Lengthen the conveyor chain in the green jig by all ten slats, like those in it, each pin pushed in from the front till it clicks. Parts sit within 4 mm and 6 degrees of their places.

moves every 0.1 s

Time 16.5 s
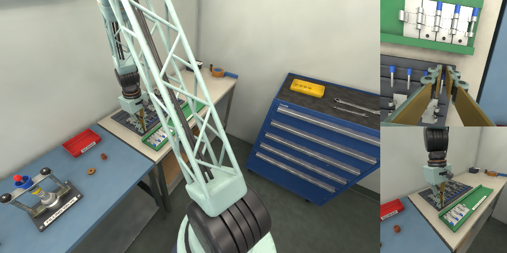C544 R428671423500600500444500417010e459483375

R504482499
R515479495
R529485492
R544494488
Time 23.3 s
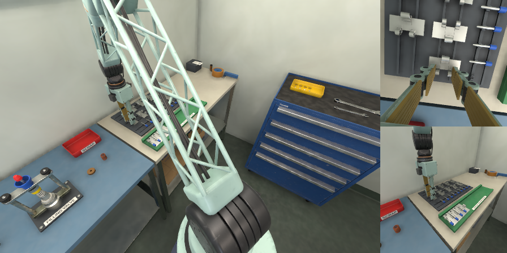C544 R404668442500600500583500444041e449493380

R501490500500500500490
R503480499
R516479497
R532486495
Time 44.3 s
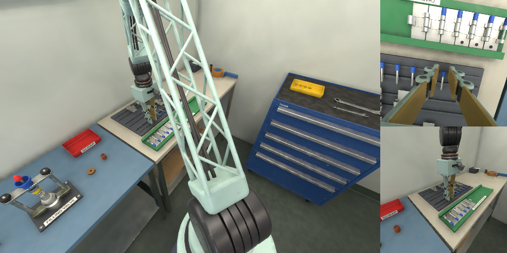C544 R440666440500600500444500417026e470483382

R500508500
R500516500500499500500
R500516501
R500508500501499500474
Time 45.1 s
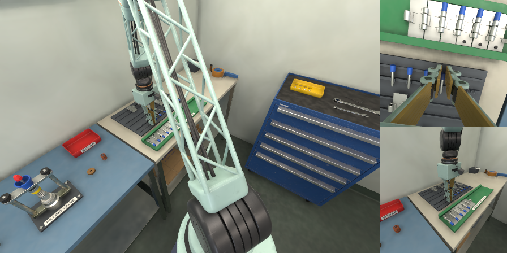C544 R440671441500600500445500416010e468486384

hold
R501500500
R501491500
R504482499
R515480495
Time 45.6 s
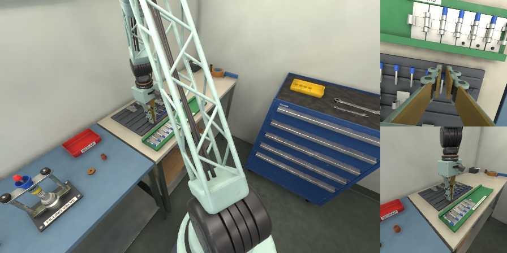C544 R441666440500600501445500416010e470484382

R528486491
R542493486
R552497482499501500500
R557500481
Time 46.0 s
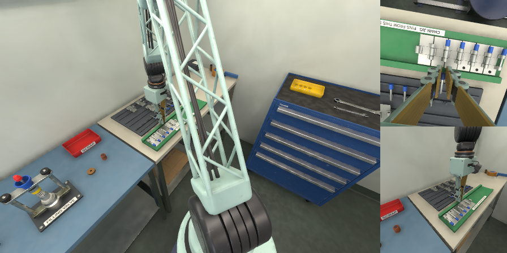C544 R460663434498600501445500417010e481477379

R557500481
R555500482499501498500
R552501483
R543505486
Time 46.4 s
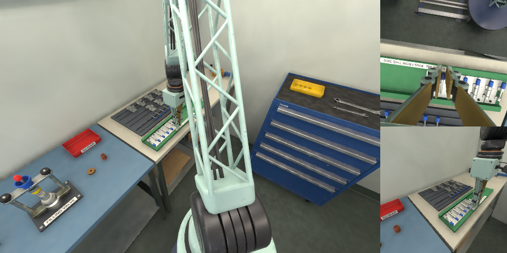C544 R483664427498600501444500417010e495472378

R532509489
R517514494
R506515498
R500511500
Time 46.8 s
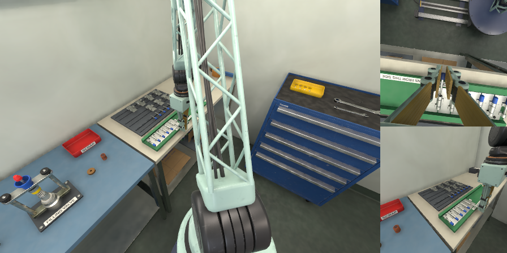C544 R490669424499600500444500417010e500474381

hold
hold
hold
R497500502500501500500
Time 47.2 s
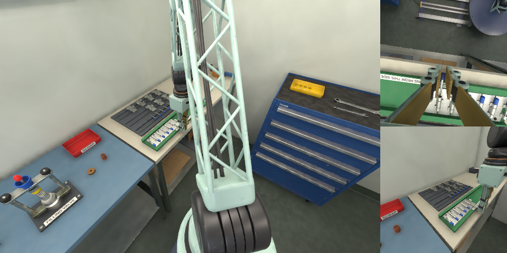C544 R490670424500600500444500417010e499475382

R494500504
R492500505
R491500506
R491500506
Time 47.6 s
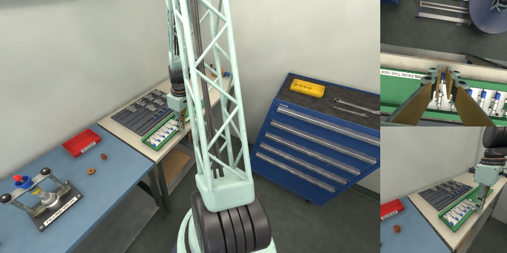C544 R486670426500600500443500418010e497476383

R492500506
R495500503
R498500501
hold
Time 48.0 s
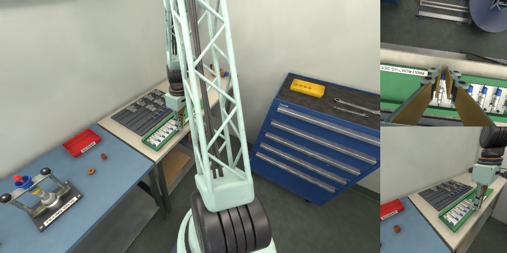C544 R485670428500600500444500417010e495476383

hold
R495500504
R489500508
R486500510500499500500
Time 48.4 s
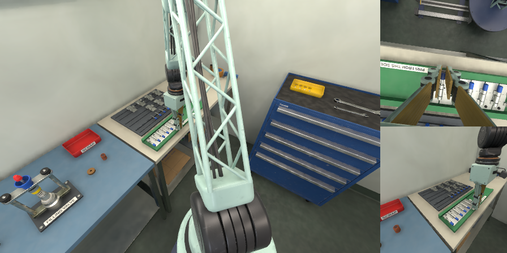C544 R482670430500600500443500418010e494477383

R487500511501498500500
R491500507501498501500
R495500503
hold
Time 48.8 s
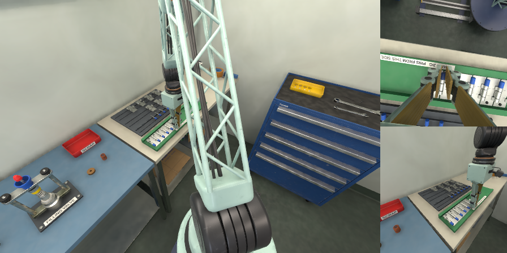C544 R479670431500600500445500417010e492478384

hold
R499500502
R499500501500500500513
hold
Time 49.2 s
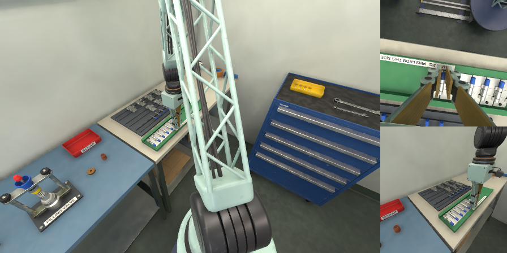C544 R479670431501600500445500417010e492478384

hold
R500500500
R501498500
R499489501500499501500
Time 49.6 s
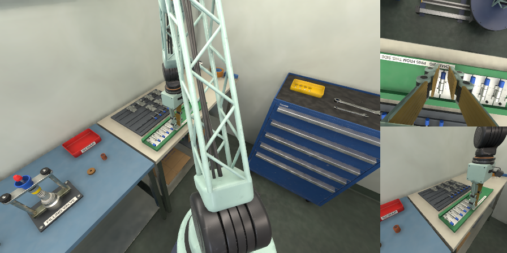C544 R479669432500600500445500417024e492478384

R496481502500497500531
R485481507500490500500
R472488514500482500500
R458496521500476500500
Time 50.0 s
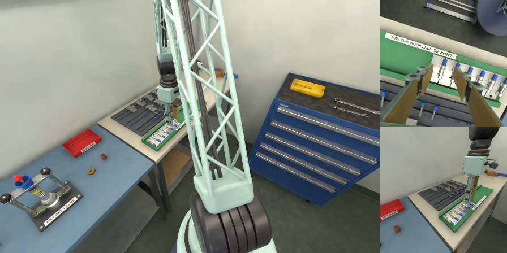C544 R471662436500600500462500408055e490475380

R447500526500473500500
R442502529500471500500
R441502529500471501500
R441501529501471502500
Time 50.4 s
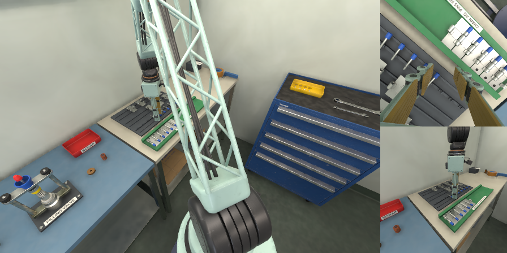C544 R446662448501600499504499400055e476482383

R441502530501471502500
R441502529501471502500
R441502530501471502500
R442502529502471502500
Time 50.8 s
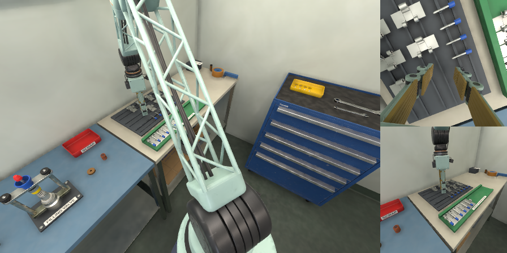C544 R421663460502600498546498411055e462493388

R443502529502471502500
R445502527502471503500
R452502525502473503500
R464502519502479502500
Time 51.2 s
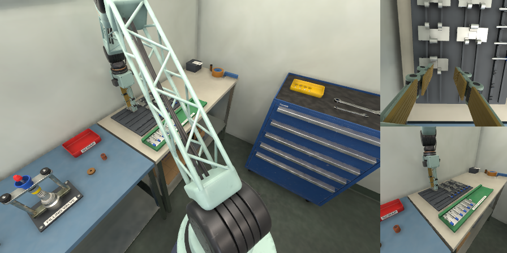C544 R399663471502600499578498437055e450506392

R477502512502487502500
R490501506
R498500502501499502500
hold
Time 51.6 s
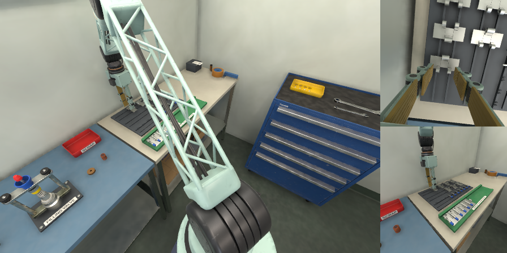C544 R395664473501600499583499444055e446510394

hold
R500508500
R500515501500501501494
R501515501
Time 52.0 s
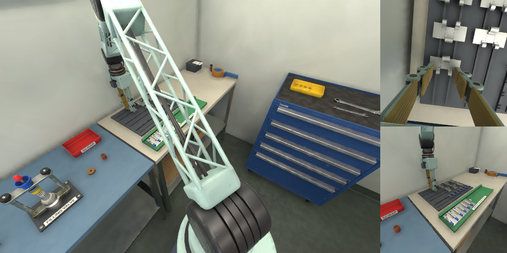C544 R395668473500600500582500443053e446511394

R501507500500500500460
R500502499501500500460
R499501500501500500460
R500501500500500500490
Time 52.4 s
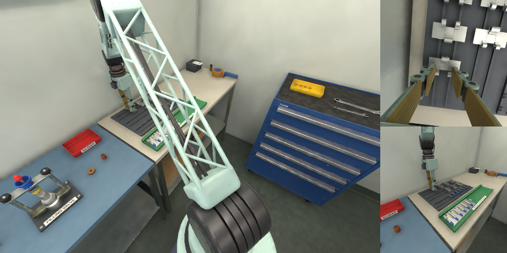C544 R395668474500600500582500443041e446512395

R500500500500500500490
R500491500500500500490
R503481499
R514479495
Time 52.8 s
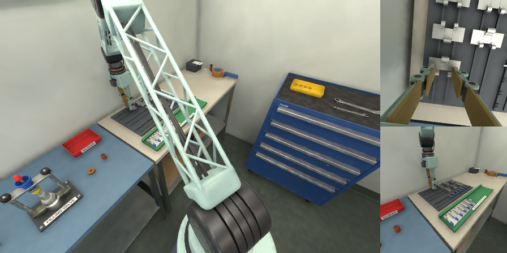C544 R396663473500600500582500443041e447509394

R528484492
R543492488
R554497485
R559501483
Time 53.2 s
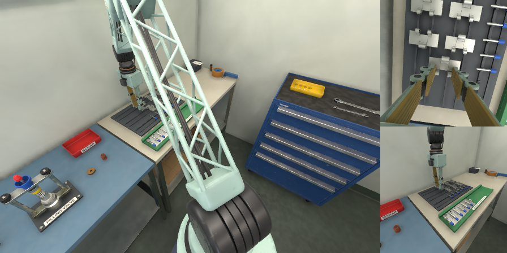C544 R415661468499600501582502443041e457498390

R560501482
R559501482
R559501483
R559501483
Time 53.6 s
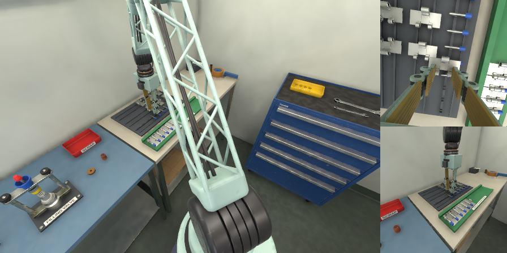C544 R441661460498600501582502443041e472489388

R560501483
R560501482
R559500483
R554500485
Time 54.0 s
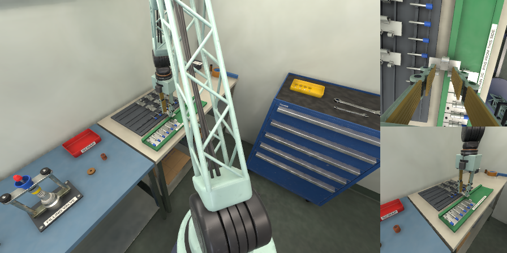C544 R466662453498600501582502443041e486482387

R548501487
R535501490
R521501494
R509500497
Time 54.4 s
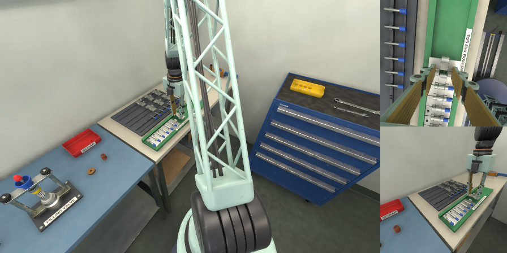C544 R480662449499600500582501443041e496479386

hold
R500499501
hold
hold
hold
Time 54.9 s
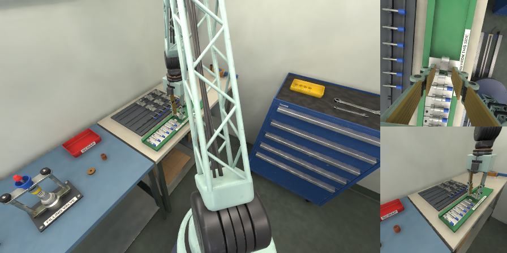C544 R480662449500600500582500443041e495479386

R500507500
R501514500
R499515501
R496509500
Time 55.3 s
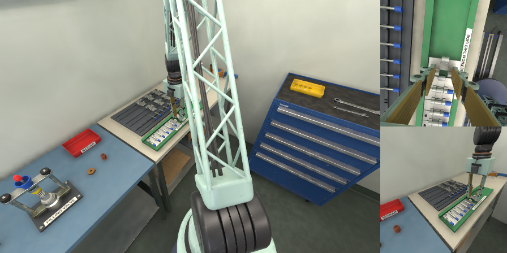C544 R480667449500600500582500443041e495482389

R494505497
R494504494
R494503494
R495502495
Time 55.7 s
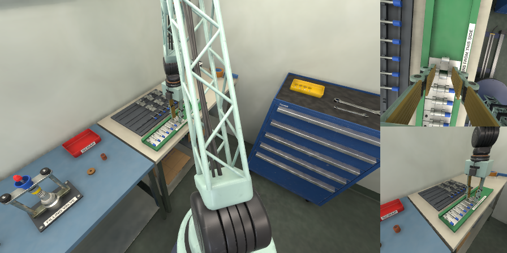C544 R478669447500600500582500443041e493482389

R497501496
R498501498
hold
hold
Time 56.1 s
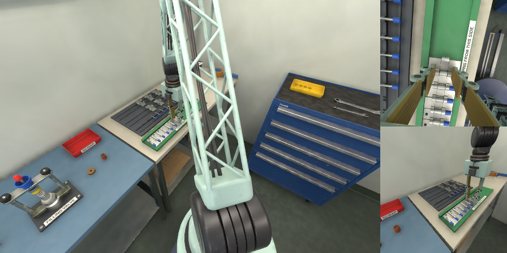C544 R477669446500600500582500443041e492482389

R499502500500500500510
R499502501500500500505
hold
hold
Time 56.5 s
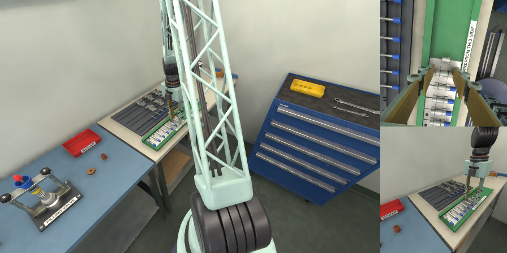C544 R477669446500600500582500443049e492482389

hold
R500499499500500500504
hold
hold
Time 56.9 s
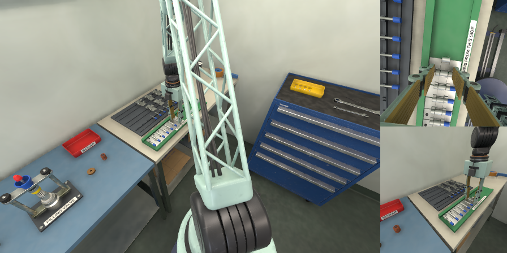C544 R477669446500600500582500443048e492482389

hold
hold
R500494500
R499484500500501500500
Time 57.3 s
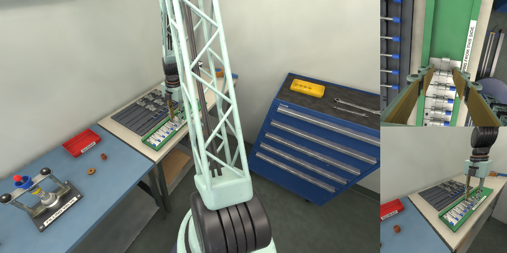C544 R477668446500600500582500443051e492482388

R494480500500510500475
R484487502500524500500
R476496503500534500500
R475501503500537500500
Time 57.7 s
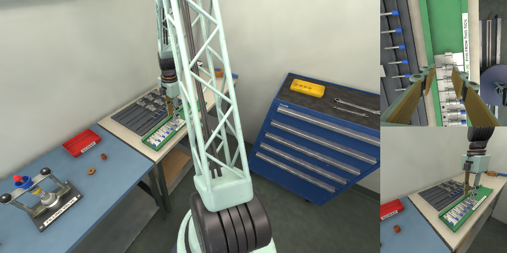C544 R471662446500600500561500421036e490479384

R475502503500536500500
R475504503500536501500
R475504503500536501500
R475504503500537501500
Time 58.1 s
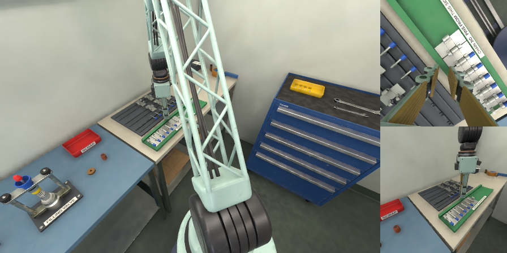C544 R460664448500600500510500401026e483482385

R475504502500537501500
R474503503501536501500
R476503503501532501500
R478504502500528501500
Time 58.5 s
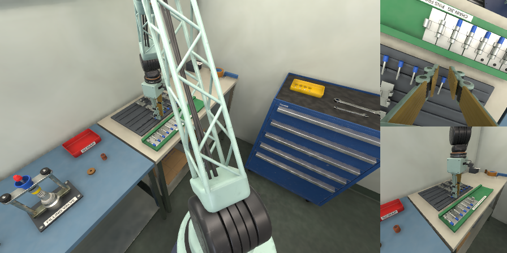C544 R450665449500600500459500409026e476484386

R486503501500518501500
R494501501500507501500
hold
hold
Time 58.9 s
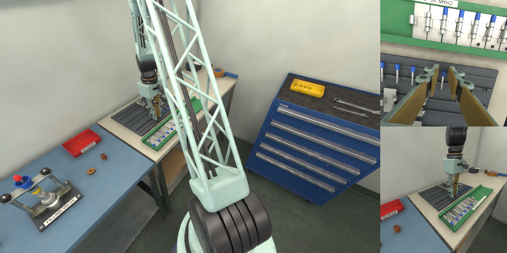C544 R446666449500600500444500417026e474486386

R500508499500499500500
R500515500500498500500
R499515500
R500508500500500500474
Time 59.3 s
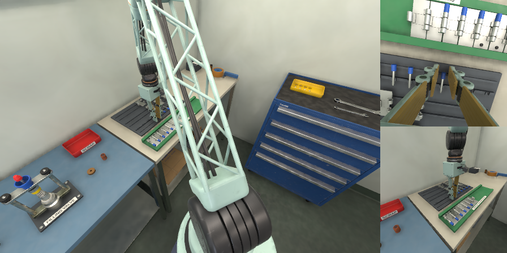C544 R446670449500600500446500416026e473488388

R500503500
hold
hold
hold
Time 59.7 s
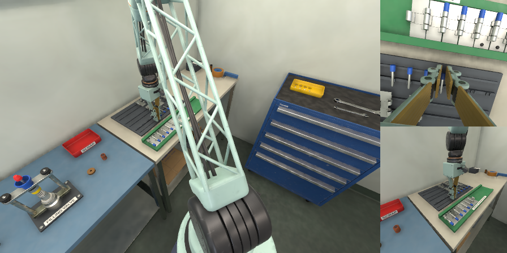C544 R446671449500600500445500416010e473489389

hold
R500500500
R501491500
R504482499
R515480494
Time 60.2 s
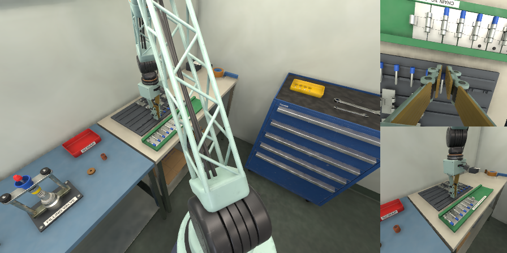C544 R447666449500600500445500416010e474486387

R528487490
R542493486
R552497483500501500500
R556499481
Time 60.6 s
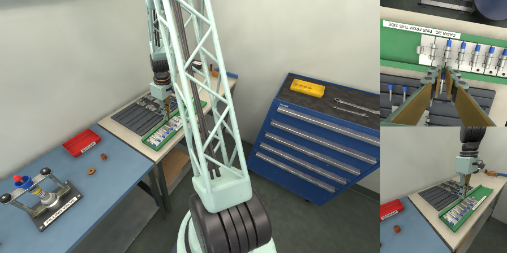C544 R466663442499600501445500417010e485479383

R556500480499501499500
R554500480
R552501481
R543504485
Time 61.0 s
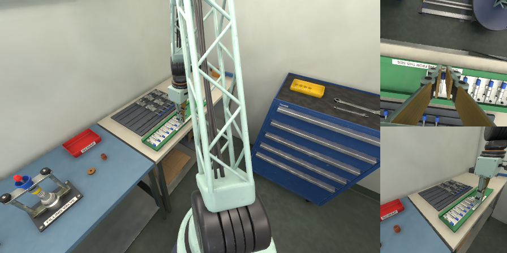C544 R489664434498600501444500417010e499474381

R532509489
R517515494
R506516498
R500511501
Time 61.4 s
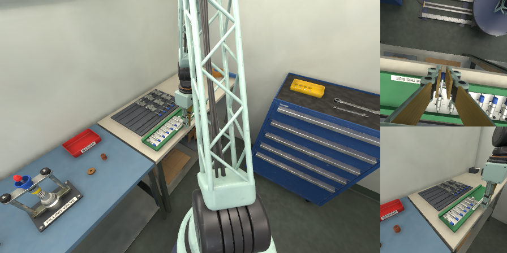C544 R496669432499600500444500417010e504476384

hold
hold
R496500501500501500500
R493500504
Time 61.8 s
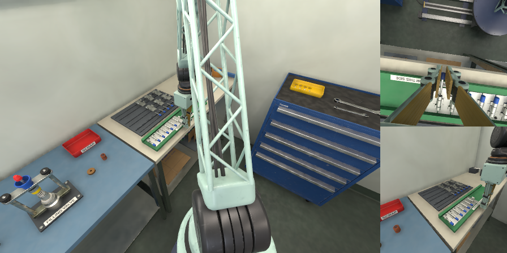C544 R494670433500600500444500417010e503477385

R492500505
R492500506
R491500506
R492500506
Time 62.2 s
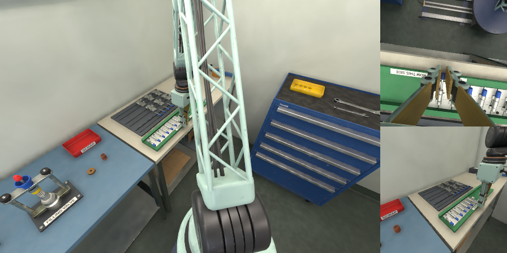C544 R491670435500600500444500417010e500478386

R495500503
hold
hold
hold
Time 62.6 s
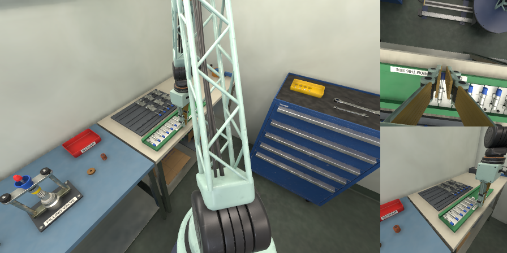C544 R490670436500600500444500417010e500478386

R494499504
R489499508
R486500510500499500500
R486500511501498500500
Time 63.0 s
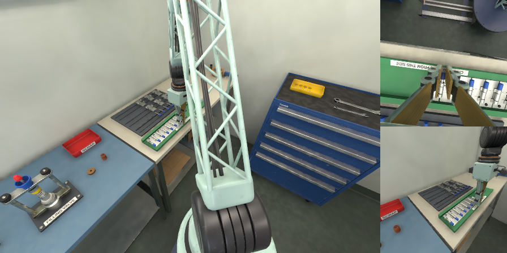C544 R486669438501600499444500417010e497479387

R491501507501498501500
hold
R498500502
hold
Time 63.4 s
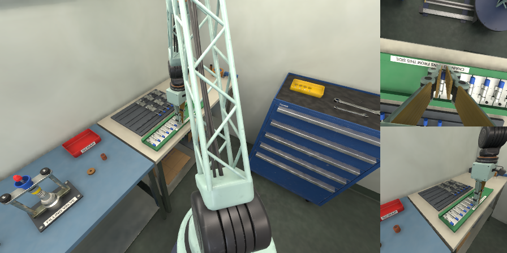C544 R485670439500600500445500417010e496480387

hold
R499500501
R500500501501499501513
R500500501500500500500
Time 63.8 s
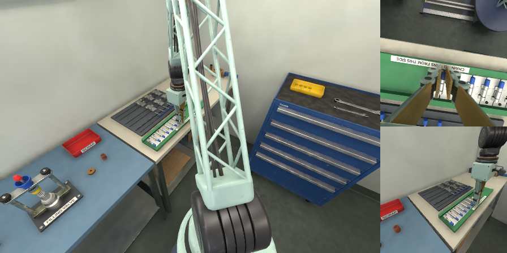C544 R485670439500600500445500416010e497480387

R499500501500500500500
hold
hold
hold
